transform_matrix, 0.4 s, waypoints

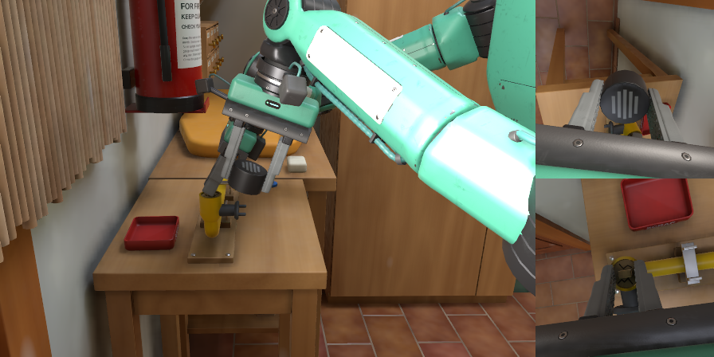R 658 -144 132, 48 -8 -87, -18 -98 -1, 21. L 627 49 212, 30 -11 -95, 91 -27 32, 45. Base. Camera 732 661 428, -20 -92 -33, -98 21 1
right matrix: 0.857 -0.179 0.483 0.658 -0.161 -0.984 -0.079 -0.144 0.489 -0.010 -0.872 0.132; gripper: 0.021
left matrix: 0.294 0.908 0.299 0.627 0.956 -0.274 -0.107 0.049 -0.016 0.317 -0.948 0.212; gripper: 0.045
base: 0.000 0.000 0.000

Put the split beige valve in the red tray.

right matrix: 0.857 -0.178 0.484 0.660 -0.160 -0.984 -0.079 -0.144 0.490 -0.010 -0.872 0.139; gripper: 0.000
left gripper: 0.036
